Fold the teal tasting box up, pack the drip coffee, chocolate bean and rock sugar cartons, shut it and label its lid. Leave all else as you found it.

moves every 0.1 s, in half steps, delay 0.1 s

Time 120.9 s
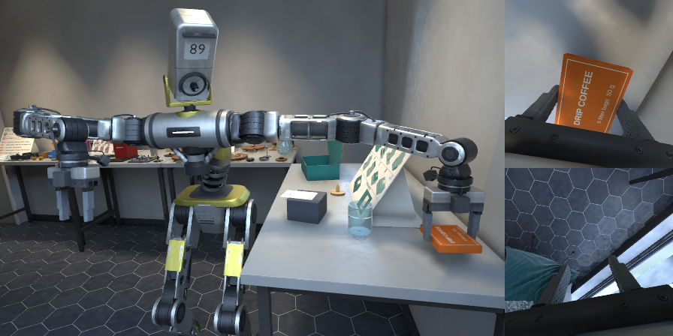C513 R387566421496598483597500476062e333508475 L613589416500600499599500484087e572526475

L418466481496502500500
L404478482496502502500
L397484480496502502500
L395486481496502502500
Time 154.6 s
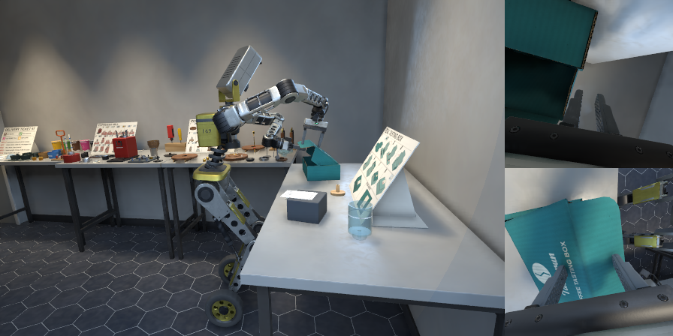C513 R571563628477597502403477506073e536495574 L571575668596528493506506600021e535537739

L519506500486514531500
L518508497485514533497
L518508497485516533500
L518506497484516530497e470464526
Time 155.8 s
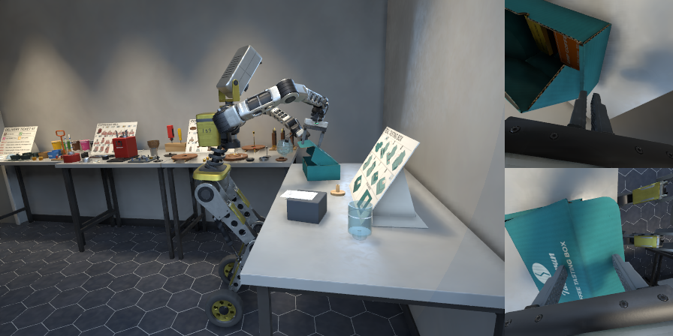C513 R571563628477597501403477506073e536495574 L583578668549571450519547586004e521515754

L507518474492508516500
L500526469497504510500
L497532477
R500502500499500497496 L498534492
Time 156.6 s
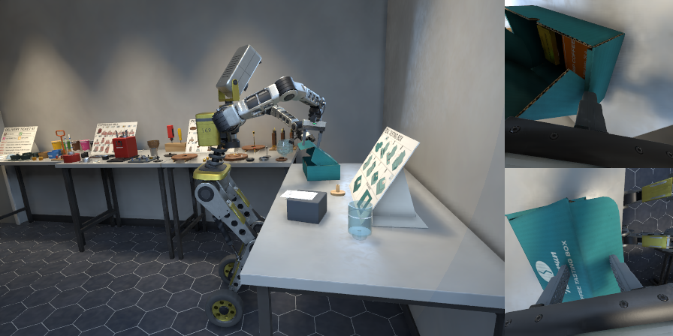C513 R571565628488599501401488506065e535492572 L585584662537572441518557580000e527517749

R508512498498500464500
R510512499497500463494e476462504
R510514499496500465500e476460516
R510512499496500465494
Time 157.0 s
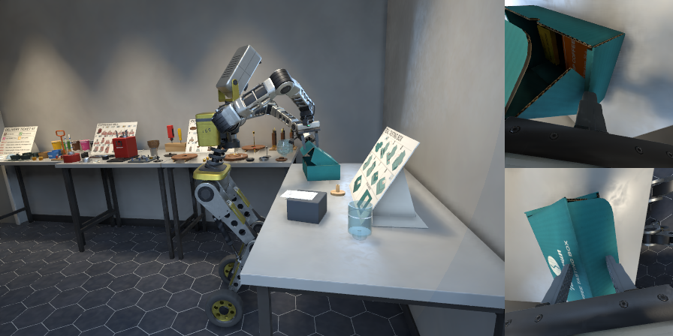C513 R572567628516599499401516506054e530484571 L585584662537572441518557580000e527517749

R511512497497500463500e485474517
R511512497497500463494e492486514
R511512497497500466500e499496513
R511512497497500466500e504504512
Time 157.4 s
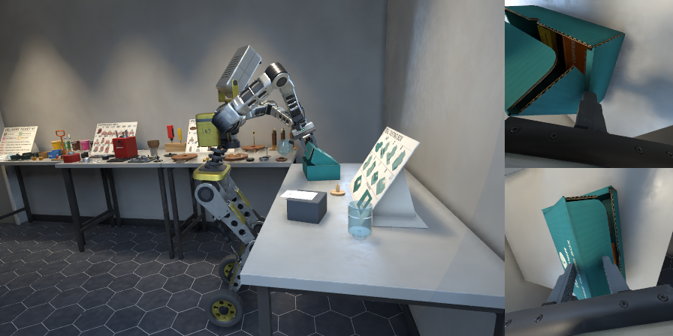C513 R573569628542591498410542505043e527478574 L585584662537572441518557580000e527517749

R510508499498500476500e505506508
hold
hold
R503512499497500489500
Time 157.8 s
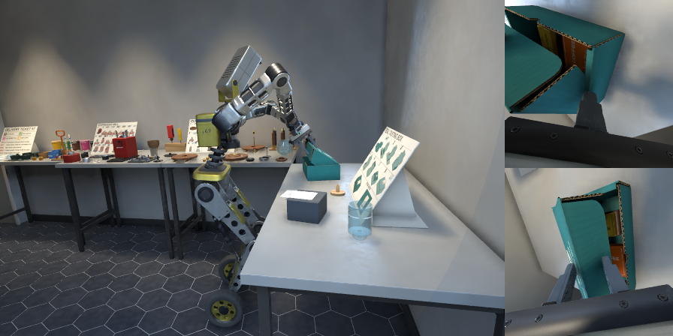C513 R573570627556582497418557505043e527479576 L585584662537572441518557580000e527517749

R498524499497500477500
R496530500498500476500
R496530500498500480504
R495530501498502485500
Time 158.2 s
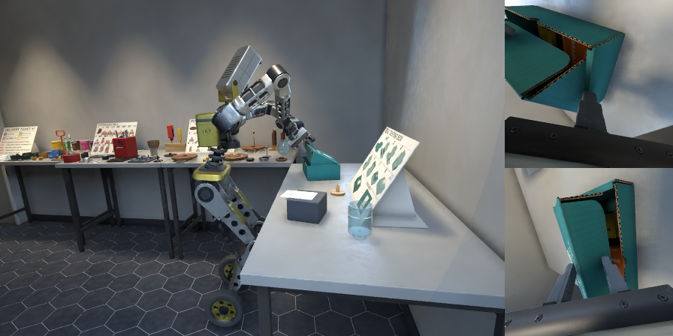C513 R572574627566575497425566504043e529480580 L585584662537572441518557580000e527517749

R495528501499502490500
R496520500500500507500
R497512498501500526503
R497506498501500533500
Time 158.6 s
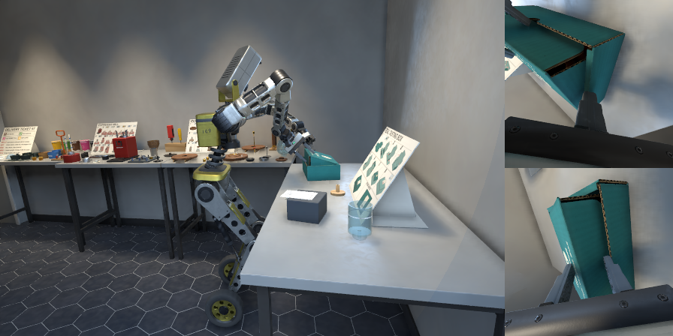C513 R570579628570571496429570504048e531484583 L585584662537572441518557580000e527517749

R494508499503500534500e492490479
R496506500503500534500
R496506500502500536500
R495508501502500536500
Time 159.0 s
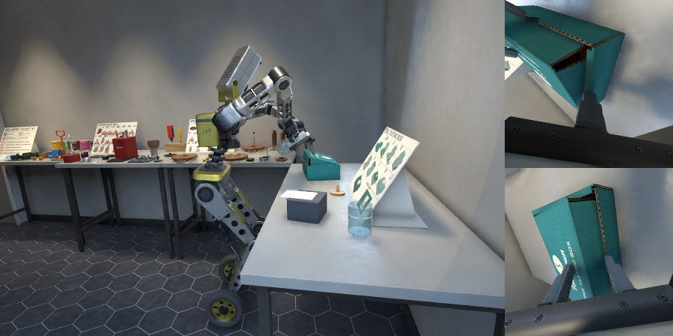C513 R568579628551586497414551505051e530482578 L585584662537572441518557580000e527517749

R496508500503500534500
R496512500503500534500
R496518500501500533500
R495532501501500533500
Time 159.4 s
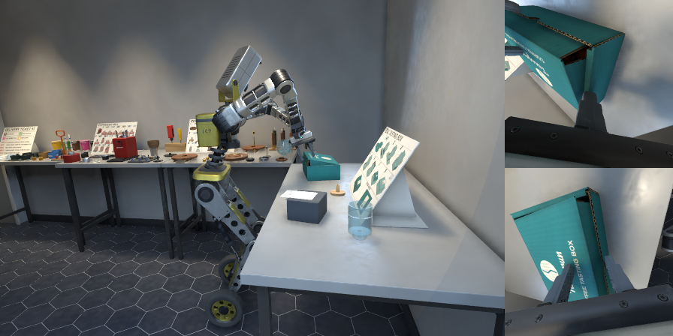C513 R567580628528596499404528505051e532486572 L585584662537572441518557580000e527517749

R496542500501500529500e522546499
R497530501501500517500
R500512500500500507500
hold
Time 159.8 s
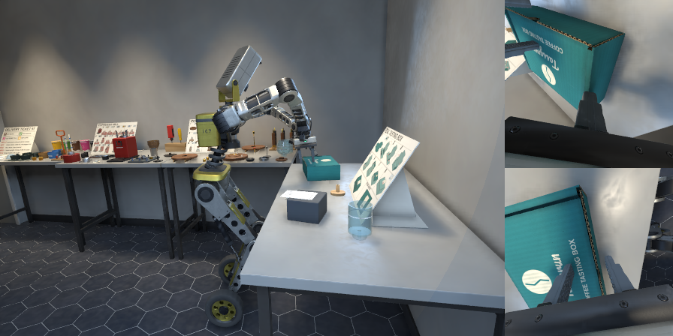C513 R566585628510599499401510506051e535494571 L585584662537572441518557580000e527517749

hold
R499494497 L498510503
R498478492 L499496506e497486501
R495464474501500498500 L500480516
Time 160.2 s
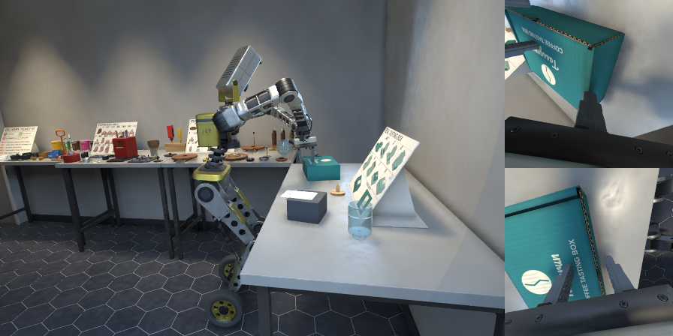C513 R566585627509600499401509506051e535494571 L585584662537572441518557581000e527517749

R490460450501500494495e472464450 L501464529
R488472423502500489500e463466429 L503472549
R484490402501500487497e458492403 L505486561
R480498393501500487500e449518383 L506496552
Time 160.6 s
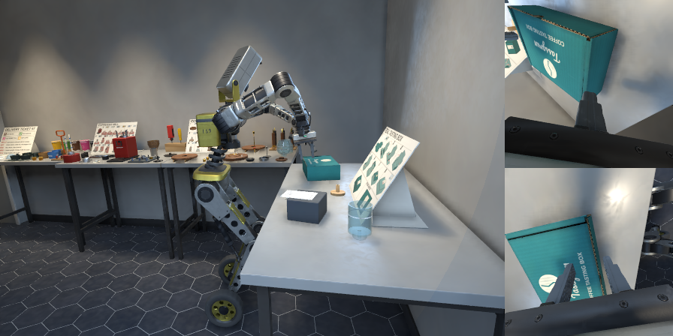C513 R565578617514599500401514506046e529488560 L585579669536573442517556581000e522515753

R480498393502500485496e439540377 L504500535
R482500394501502482500e428554380 L503502518
R482502394501502482497e414562388
R480502393501500482500e395572395
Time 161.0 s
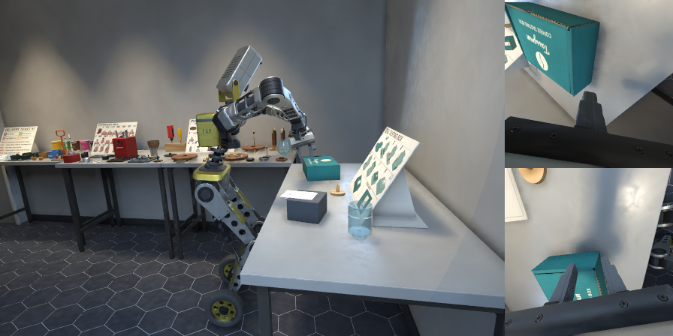C513 R561577593526597502404526506039e516496533 L586578677536573442517556581000e517516757

R478502393502500480496e380572412
R478504393502502478500e363576425
R477504395502502478497
R474504396503502476500
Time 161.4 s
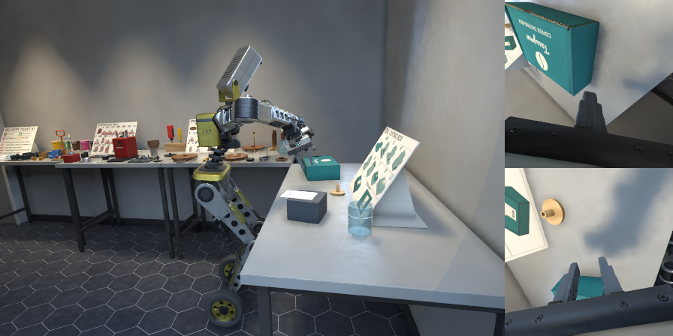C513 R556577570541591504409540507032e490512512 L586578677536573442517556581000e517516757

R470502398504500474500
R463502398504500474500
R457500400502502473497
R453496404503502472500
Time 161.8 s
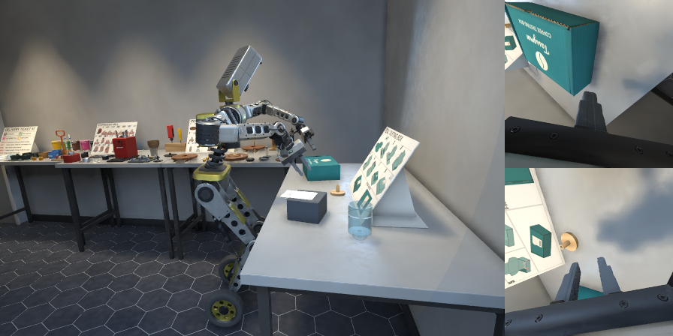C513 R550578547557582507418557509029e455529509 L586578677536573442517556581000e517516757

R448492408504500470500
R441490411502500469500
R438488414502502469500e405528576
R438486414503502467500e427548580
